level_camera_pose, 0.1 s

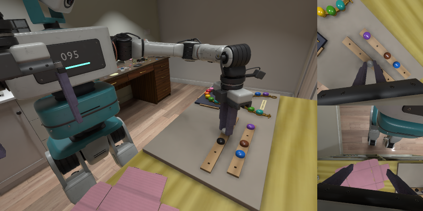R -260 168 250, 0 100 0, 72 0 69, 128. L 210 355 440, 0 100 0, 24 0 -97, 24. Base. Camera 1221, -5 47 88, 99 10 0
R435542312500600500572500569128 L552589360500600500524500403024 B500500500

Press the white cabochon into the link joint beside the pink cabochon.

L553584360500600500525500403000
